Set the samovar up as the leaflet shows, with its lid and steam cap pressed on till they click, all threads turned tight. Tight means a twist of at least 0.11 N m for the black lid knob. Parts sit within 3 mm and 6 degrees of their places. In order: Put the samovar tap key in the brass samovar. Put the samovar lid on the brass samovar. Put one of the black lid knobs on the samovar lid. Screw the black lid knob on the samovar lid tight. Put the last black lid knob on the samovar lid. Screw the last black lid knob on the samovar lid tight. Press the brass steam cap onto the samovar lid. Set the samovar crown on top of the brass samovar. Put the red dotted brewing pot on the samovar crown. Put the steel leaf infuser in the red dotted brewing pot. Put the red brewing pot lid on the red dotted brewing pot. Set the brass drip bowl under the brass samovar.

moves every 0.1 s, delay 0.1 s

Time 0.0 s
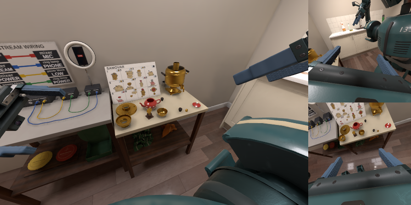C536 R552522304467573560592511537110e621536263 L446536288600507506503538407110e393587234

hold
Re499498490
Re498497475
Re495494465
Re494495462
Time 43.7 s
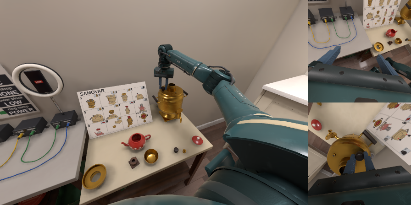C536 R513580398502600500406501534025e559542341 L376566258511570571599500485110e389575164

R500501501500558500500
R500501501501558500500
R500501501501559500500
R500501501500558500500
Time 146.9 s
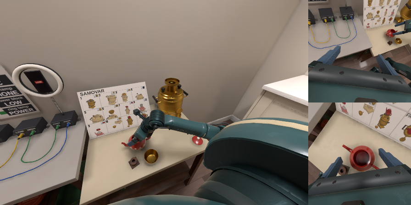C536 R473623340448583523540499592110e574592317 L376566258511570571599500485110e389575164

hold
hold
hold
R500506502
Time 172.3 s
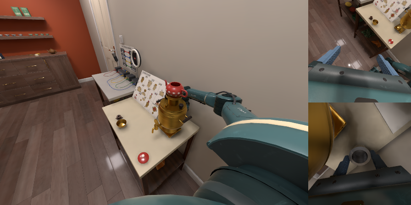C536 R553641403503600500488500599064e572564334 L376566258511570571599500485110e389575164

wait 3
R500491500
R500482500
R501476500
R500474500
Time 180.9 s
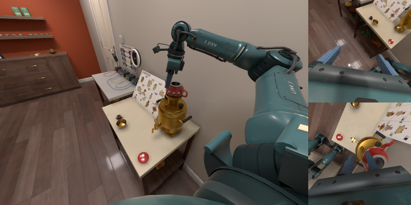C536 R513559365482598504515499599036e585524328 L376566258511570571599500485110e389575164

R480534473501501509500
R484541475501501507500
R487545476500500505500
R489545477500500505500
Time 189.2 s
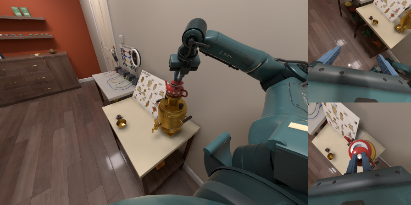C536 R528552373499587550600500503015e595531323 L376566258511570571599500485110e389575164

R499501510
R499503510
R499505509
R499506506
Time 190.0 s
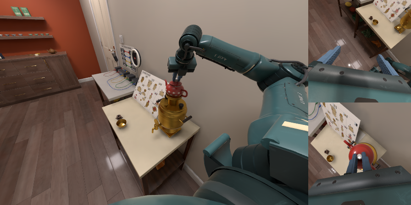C536 R527556378499587550600500503015e594532324 L376566258511570571599500485110e389575164

R500501500
hold
hold
R500500500500500500510
hold
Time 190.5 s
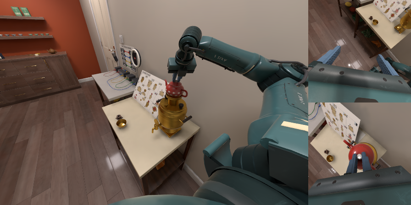C536 R527556378499587550600500503015e594532323 L376566258511570571599500485110e389575164

hold
hold
R500495498500500500540
R499486494500499500540e499492499
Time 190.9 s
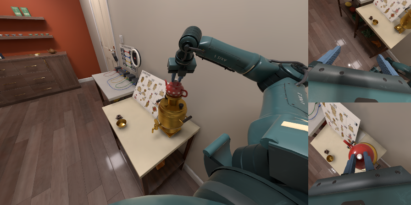C536 R527556378499587550600500503029e594532323 L376566258511570571599500485110e389575164

R489484489501497500540
R476490483502493500540
R464498479503490500540
R456501476504488501500
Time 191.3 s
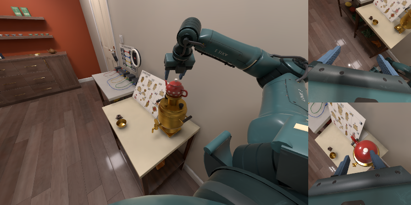C536 R520551372495586551599500511065e592529324 L376566258511570571599500485110e389575164

R452506477504487502500
R452513481503487501500
R454522488503488501500e477495513
R456531496503489502500
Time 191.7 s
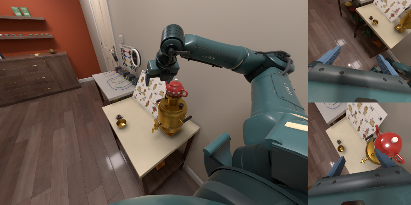C536 R500555363484583554596500529091e584526330 L376566258511570571599500485110e389575164

R461537504502490502500
R465541509502492501500
R468543512502493501500
R469544512502493501500
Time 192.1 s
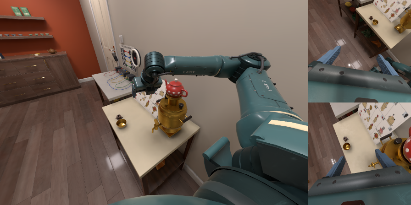C536 R483571365475580554591500541091e573528335 L376566258511570571599500485110e389575164

R469544512502493501500e477513510
R469543513502493502500e475513509
R469543513502494502500
R469543513502494501500
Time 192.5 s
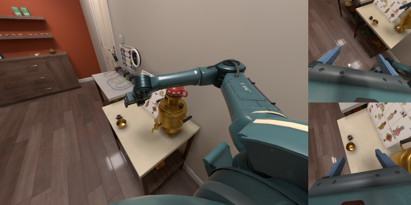C536 R470590370469579553586500551091e563534340 L376566258511570571599500485110e389575164

R469544513502493501500
R469543513502493501500
R470543513502493501500e471522502
R469543513502494501500e470522500
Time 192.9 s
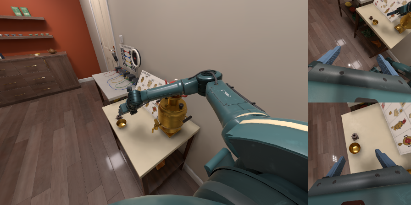C536 R456609375463577552581500559091e550543342 L376566258511570571599500485110e389575164

R470543513503494501500e469524498
R472544512503494501500e469525496
R478539511502495501500
R487534508
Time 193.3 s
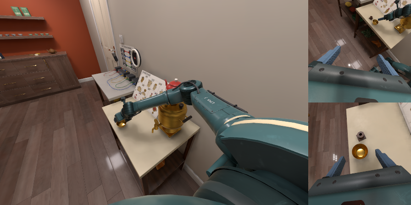C536 R444627379457575550575499566091e537553342 L376566258511570571599500485110e389575164

R495525506
R499517505
R499510503
R500506502
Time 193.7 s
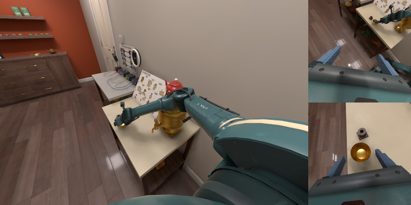C536 R441637381456575550574499567091e531560340 L376566258511570571599500485110e389575164

hold
hold
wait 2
R498507504
R495514508500500501500
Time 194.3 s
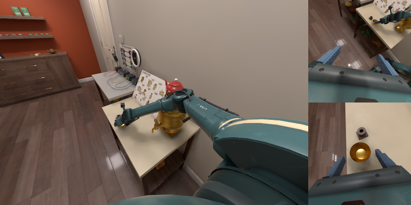C536 R441638381456575550574499567091e530561339 L376566258511570571599500485110e389575164

R492517509
R491516511
R492513509
R494509506
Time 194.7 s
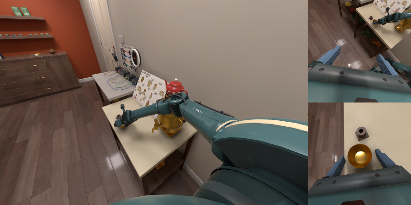C536 R438644385455574550574499567091e524566337 L376566258511570571599500485110e389575164

R497504503
R499502501
hold
R500500500500500500497
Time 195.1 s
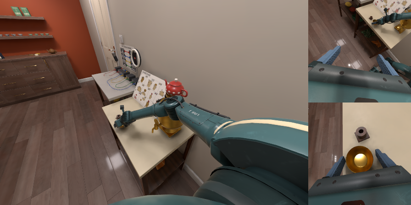C536 R437646387456574550574499567091e521567335 L376566258511570571599500485110e389575164

R500500500500500500497
R500500500500500500497
hold
R500500500500500500497
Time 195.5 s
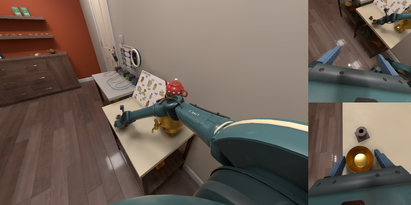C536 R437647387456574550574499567086e521567335 L376566258511570571599500485110e389575164

hold
R500500500500500500497
hold
R500500500500500500497
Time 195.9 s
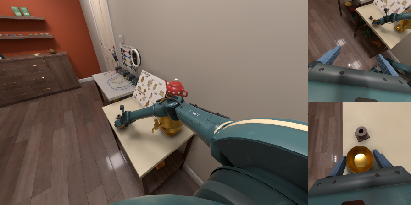C536 R437647387456574550574499567080e521567335 L376566258511570571599500485110e389575164

hold
R500500500500500500497
hold
R500500500500500500497
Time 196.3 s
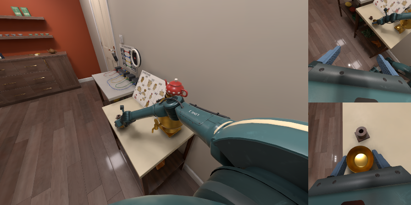C536 R437647387456574550574499567074e521567335 L376566258511570571599500485110e389575164

hold
R500500500500500500497
R500500500500500500497
R500500500500500500497
R500500500500500500497
R500500500500500500497
R500498500500500500497
R501490499500500500497e503490504
R503482497500502500497
R514484489500510500497
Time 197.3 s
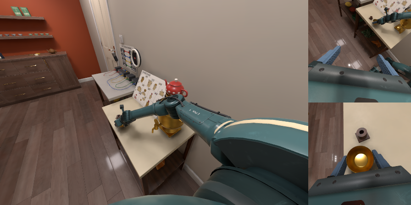C536 R437644386456574550574499567073e522566336 L376566258511570571599500485110e389575164

R527492478500518500497
R535496471500524500500
R539498467500527500500e517504502
R542499465500528500500e512505501
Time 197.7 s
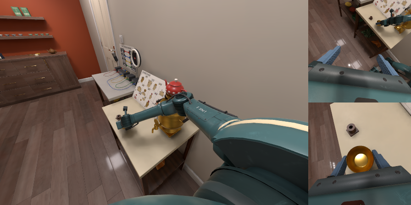C536 R448640377471574560590499544073e530565338 L376566258511570571599500485110e389575164

R543500464500529500500e509508499
R544501465499529499500e506511497
R546501467500529499500e506511497
R549501475500529499500
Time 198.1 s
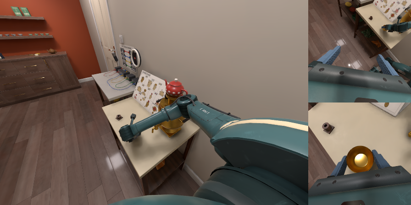C536 R467640362497574567600500504073e535567338 L376566258511570571599500485110e389575164

R552501484500528500500
R551500492499525500500e518498501
R547501497499522499500e517493503
R538503500500517499500e515497501
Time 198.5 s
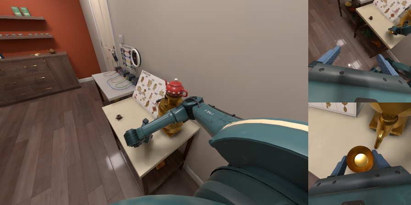C536 R488639356522574563594501467073e542570338 L376566258511570571599500485110e389575164

R529505501500513499500e513502499
R516507501e506502499
R505508500500503500500
R500507500500501500497
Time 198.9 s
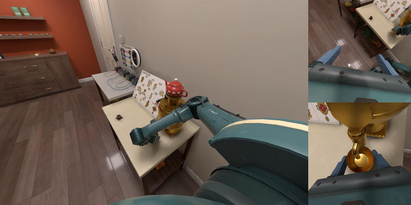C536 R498642356532574559588500452073e547569338 L376566258511570571599500485110e389575164

R500504500500500500497
R500502500500500500497
R500501500500500500497
R500500500500500500497
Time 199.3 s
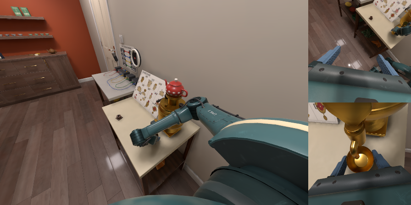C536 R498643356532574559588500452073e546570338 L376566258511570571599500485110e389575164

R500499500500499500497
R500499500500500500497
R500500500500500500497
hold
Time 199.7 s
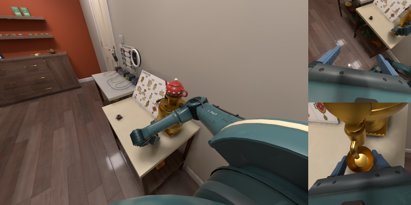C536 R498643356532574559588500452073e547570338 L376566258511570571599500485110e389575164

hold
R500502499
R500504499
R500505499
R500506500
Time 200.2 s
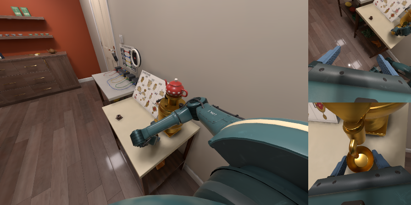C536 R498644356532574559588500452073e546570337 L376566258511570571599500485110e389575164

R500505500
R499504500
hold
R500502499499500500500
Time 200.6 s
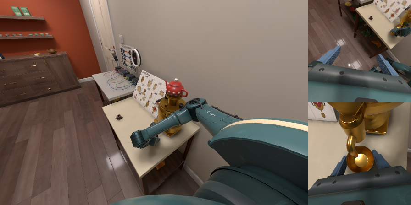C536 R498646356532574559588500452073e546571337 L376566258511570571599500485110e389575164

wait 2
R500500500500500500500
hold
R500500500500500500497
hold
R500500500500500500509
hold
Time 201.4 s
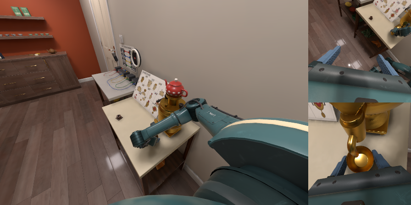C536 R498646356532574559588500452073e546571337 L376566258511570571599500485110e389575164

hold
hold
R499498498
R496491493
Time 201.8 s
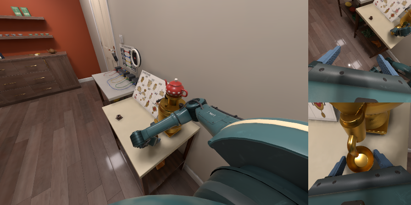C536 R498646356532574559588500452082e546571337 L376566258511570571599500485110e389575164

R494484487
R493480484500499500500
R493479481500495500500e493486505
R494479474500486499500e496481507
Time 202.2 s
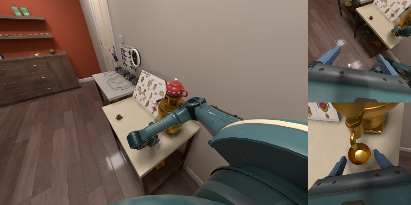C536 R495639350531574559588500453082e545570338 L376566258511570571599500485110e389575164

R497481467500477499500e503485505
R499484462500471500500e508489503
R499485460500468500500
R499486459499467499500
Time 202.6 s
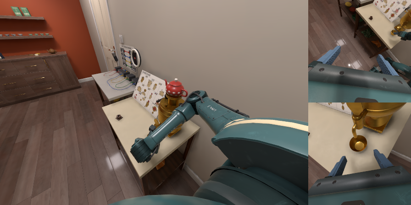C536 R494631335509574567599500487082e545564340 L376566258511570571599500485110e389575164

R499486462500470499500
R499489468500476500500e500492502
R499492476500482500500e495488504
R499495485500488500500e489486503
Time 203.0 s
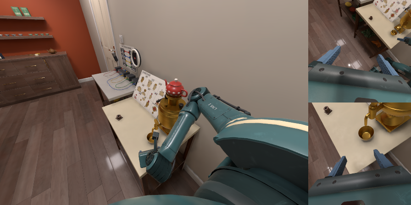C536 R493626320482574564596499528082e547560341 L376566258511570571599500485110e389575164

R500497491500493500500e488486503
R500499495499496500500e492490501
Re495494500
hold
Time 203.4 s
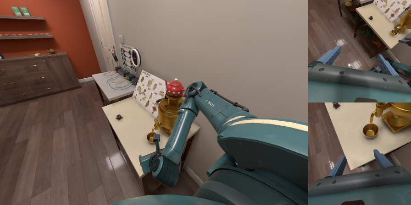C536 R493625316475575562592500538082e543555342 L376566258511570571599500485110e389575164

R500500500
hold
hold
hold
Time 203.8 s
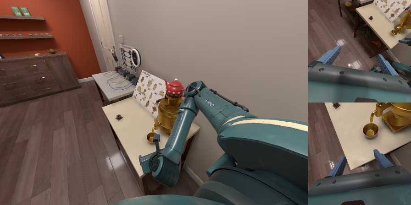C536 R493625316475575562593500538082e543554342 L376566258511570571599500485110e389575164

hold
hold
hold
hold
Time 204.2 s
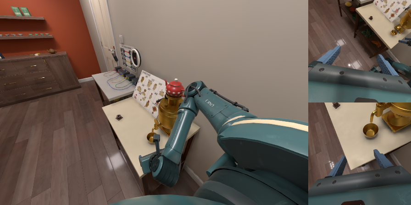C536 R493625316475575562593500538082e543554342 L376566258511570571599500485110e389575164

done
